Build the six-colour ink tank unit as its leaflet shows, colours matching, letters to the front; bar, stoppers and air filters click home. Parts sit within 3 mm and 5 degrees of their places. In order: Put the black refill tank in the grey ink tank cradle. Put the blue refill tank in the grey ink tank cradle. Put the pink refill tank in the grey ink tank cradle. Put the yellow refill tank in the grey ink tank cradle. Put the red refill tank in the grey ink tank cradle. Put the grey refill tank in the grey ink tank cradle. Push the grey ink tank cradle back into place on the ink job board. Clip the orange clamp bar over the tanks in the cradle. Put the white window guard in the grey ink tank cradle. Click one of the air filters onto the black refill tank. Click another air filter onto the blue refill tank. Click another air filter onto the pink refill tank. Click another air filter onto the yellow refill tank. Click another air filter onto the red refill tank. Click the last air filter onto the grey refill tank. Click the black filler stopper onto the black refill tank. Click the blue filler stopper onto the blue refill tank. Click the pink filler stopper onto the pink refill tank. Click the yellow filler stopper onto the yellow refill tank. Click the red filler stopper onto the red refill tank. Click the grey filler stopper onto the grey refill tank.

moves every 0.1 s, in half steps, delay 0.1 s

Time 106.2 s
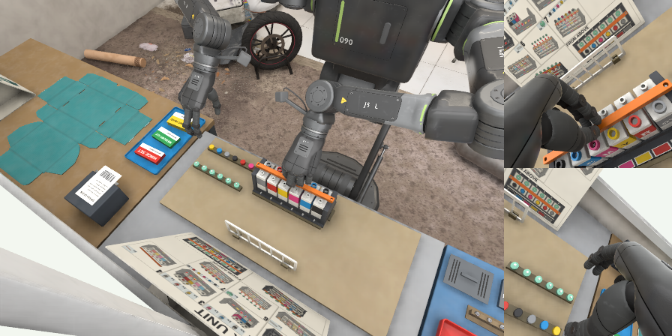C556 R459641384500600500445500416076t515501624i524593625m506592625r490540566l478539560e444588479 L515659348500600500554500584000t515461625i524448626m507447626r490460566l479461560e592587326

L503516503t501490497i499505498m499504498r500500497l500500497
L504524504t501492498i499504499l501500497e493508501
L506526506t501494498m500502499r500500497
Lt501493498i499504499m500502499r500500497l500500498
Ll500500498
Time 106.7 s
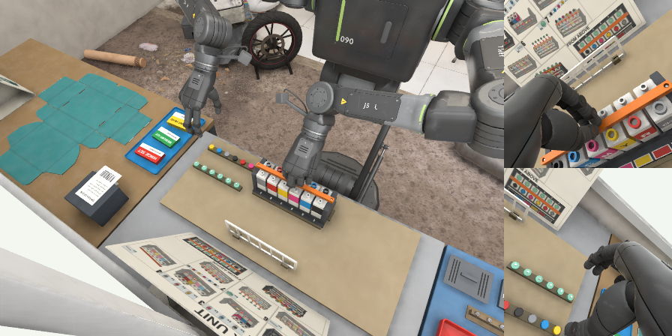C556 R460641385500600500445500416076t515501624i524593625m506592625r490540566l478539560e444588479 L515660348499600499554501584000t515459624i524451625m506450624r490460563l479460557e591588326

Lr500499498l500499498
hold
Rt499499500i499500500m500499500
Rt499497500i497504500m499486497
Rt500492500i495508500m498468484
Rt500489499i493511499m500456461
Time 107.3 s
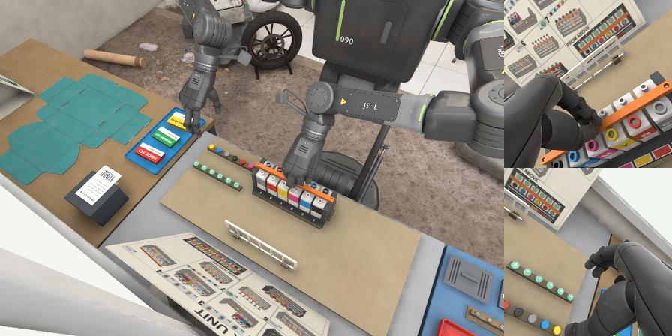C556 R460641385500600500445500416075t515499624i522596625m506583623r490540566l478539560e444588479 L515660348499600499554501584000t515459624i524451625m506450624r490459560l479459554e591588326

Rt500490498i494508498m501468456
Rt500494499m502486472
hold
Rm500499495
hold
